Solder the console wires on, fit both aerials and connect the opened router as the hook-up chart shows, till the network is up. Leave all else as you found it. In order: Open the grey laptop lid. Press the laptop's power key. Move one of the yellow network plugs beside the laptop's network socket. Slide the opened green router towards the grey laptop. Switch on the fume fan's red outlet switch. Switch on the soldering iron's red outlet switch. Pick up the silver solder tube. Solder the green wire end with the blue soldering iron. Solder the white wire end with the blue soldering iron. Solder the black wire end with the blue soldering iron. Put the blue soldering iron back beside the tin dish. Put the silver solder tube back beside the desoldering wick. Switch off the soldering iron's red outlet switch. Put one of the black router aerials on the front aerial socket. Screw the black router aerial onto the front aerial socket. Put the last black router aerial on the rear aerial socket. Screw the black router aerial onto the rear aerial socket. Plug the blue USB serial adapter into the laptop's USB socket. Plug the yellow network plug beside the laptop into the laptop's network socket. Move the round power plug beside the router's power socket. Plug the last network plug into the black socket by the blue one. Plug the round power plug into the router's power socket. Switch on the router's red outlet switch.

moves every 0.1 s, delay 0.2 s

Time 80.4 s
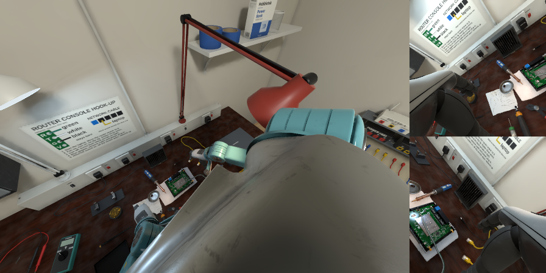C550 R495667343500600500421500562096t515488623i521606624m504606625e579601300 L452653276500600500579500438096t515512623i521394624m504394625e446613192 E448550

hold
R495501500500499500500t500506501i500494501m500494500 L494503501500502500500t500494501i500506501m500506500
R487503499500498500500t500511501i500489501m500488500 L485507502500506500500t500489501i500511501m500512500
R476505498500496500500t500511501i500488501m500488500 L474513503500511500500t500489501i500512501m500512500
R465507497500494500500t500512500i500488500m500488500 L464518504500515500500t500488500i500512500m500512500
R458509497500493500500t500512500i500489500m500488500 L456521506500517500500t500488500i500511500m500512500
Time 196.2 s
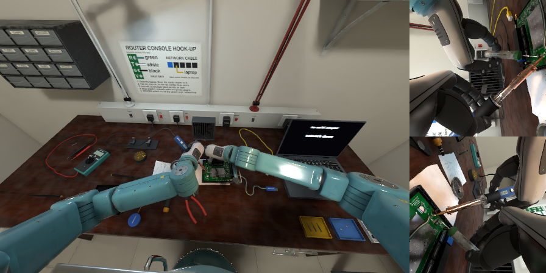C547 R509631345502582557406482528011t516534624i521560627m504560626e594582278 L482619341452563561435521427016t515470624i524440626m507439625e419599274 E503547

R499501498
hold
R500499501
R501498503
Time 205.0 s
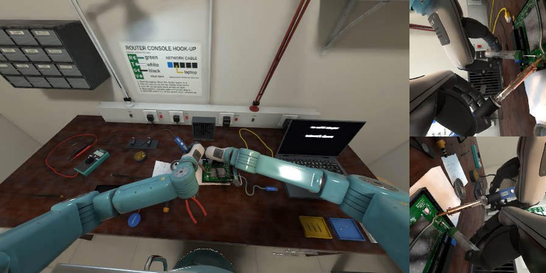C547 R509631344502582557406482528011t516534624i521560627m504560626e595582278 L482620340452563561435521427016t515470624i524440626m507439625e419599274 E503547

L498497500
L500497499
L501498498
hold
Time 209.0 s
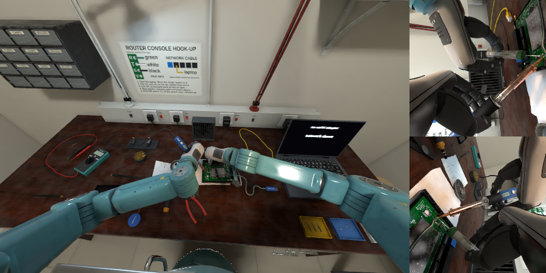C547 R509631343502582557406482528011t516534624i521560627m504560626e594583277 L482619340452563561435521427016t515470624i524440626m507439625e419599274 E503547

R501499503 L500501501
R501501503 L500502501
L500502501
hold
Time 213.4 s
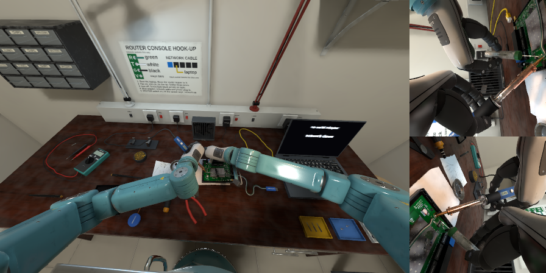C547 R509630344502582557406482528011t516534624i521560627m504560626e595582278 L482619340452563561435521427016t515470624i524440626m507439625e419599274 E503547

hold
hold
hold
hold
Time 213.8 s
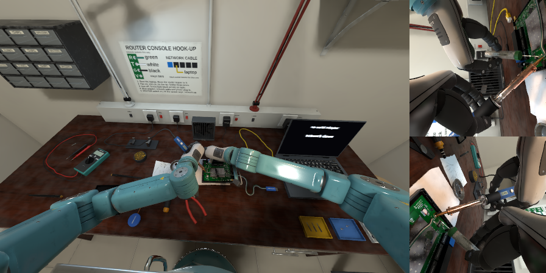C547 R509630344502582557406482528011t516534624i521560627m504560626e595582278 L482619340452563561435521427016t515470624i524440626m507439625e419599274 E503547

hold
hold
hold
hold
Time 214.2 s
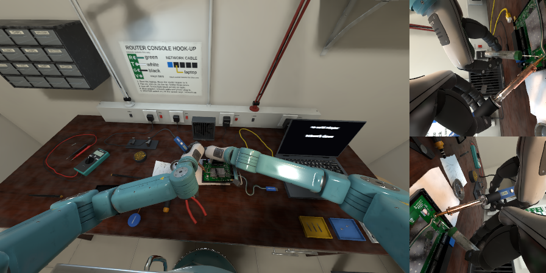C547 R509630344502582557406482528011t516534624i521560627m504560626e595582278 L482619340452563561435521427016t515470624i524440626m507439625e419599274 E503547

R499500502 L500500501
R499500503 L500500503
hold
hold
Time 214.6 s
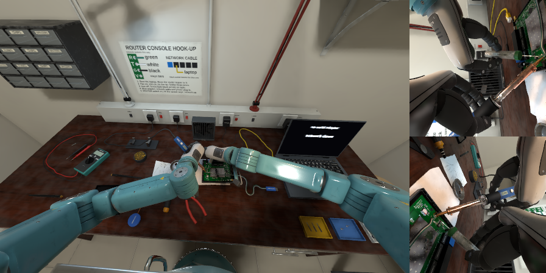C547 R509630344502582557406482528011t516534624i521560627m504560626e594582278 L482619340452563561435521427016t515470624i524440626m507439625e419599275 E503547

hold
hold
R501502499 L500501499
R501504498 L500503499
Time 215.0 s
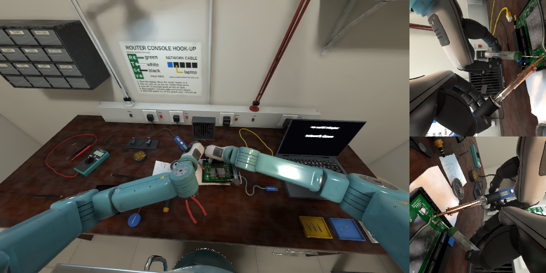C547 R509630345502582557406482528011t516534624i521560627m504560626e594582278 L482619341452563561435521427016t515470624i524440626m507439625e419599275 E503547

hold
R500501500
hold
hold
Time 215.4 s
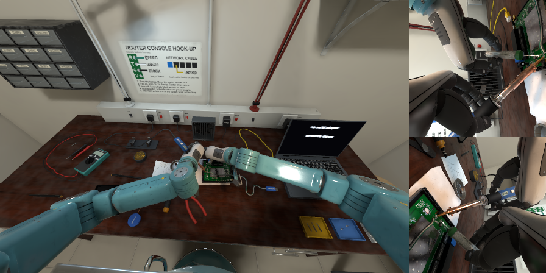C547 R509631344502582557406482528011t516534624i521560627m504560626e595583278 L482620340452563561435521427016t515470624i524440626m507439625e419599274 E503547

hold
R500500499
L500500500
hold
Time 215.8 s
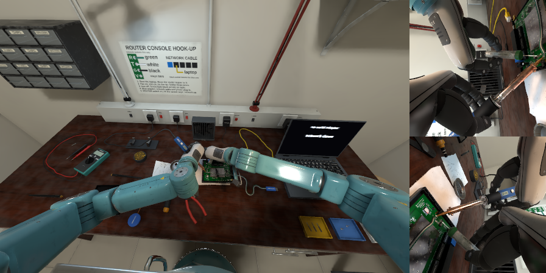C547 R509631344502582557406482528011t516534624i521560627m504560626e595583278 L482620340452563561435521427016t515470624i524440626m507439625e419599274 E503547

hold
hold
hold
hold
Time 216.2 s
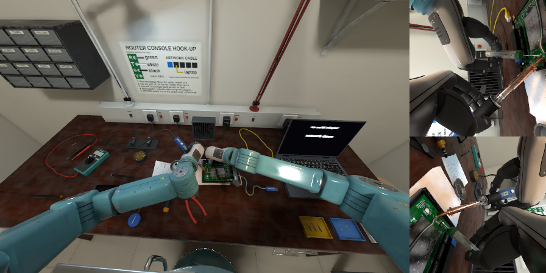C547 R509631344502582557406482528011t516534624i521560627m504560626e595583278 L482620340452563561435521427016t515470624i524440626m507439625e419599274 E503547

hold
hold
hold
hold
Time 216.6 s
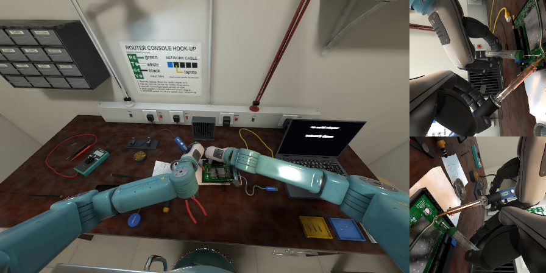C547 R509631344502582557406482528011t516534624i521560627m504560626e595583278 L482620340452563561435521427016t515470624i524440626m507439625e419599274 E503547

hold
hold
L501501500
hold
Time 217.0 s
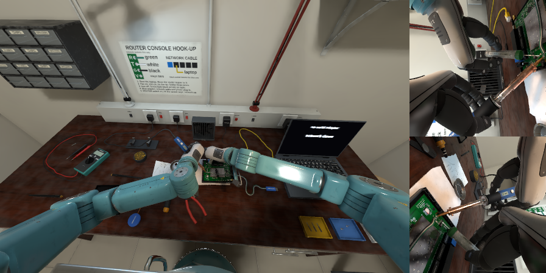C547 R509631344502582557406482528011t516534624i521560627m504560626e595583278 L482620340452563561435521427016t515470624i524440626m507439625e419599274 E503547

hold
hold
hold
hold
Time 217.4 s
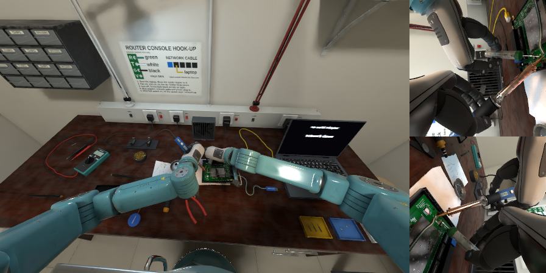C547 R509631344502582557406482528011t516534624i521560627m504560626e595583278 L482620340452563561435521427016t515470624i524440626m507439625e419599274 E503547

hold
hold
hold
hold
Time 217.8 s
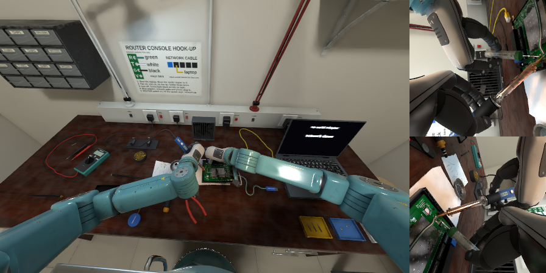C547 R509631344502582557406482528011t516534624i521560627m504560626e595583278 L482620340452563561435521427016t515470624i524440626m507439625e419599274 E503547

hold
hold
hold
hold
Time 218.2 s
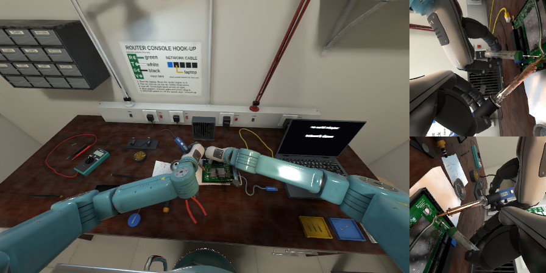C547 R509631344502582557406482528011t516534624i521560627m504560626e595583278 L482620340452563561435521427016t515470624i524440626m507439625e419599274 E503547

hold
hold
R499501498
R499502497
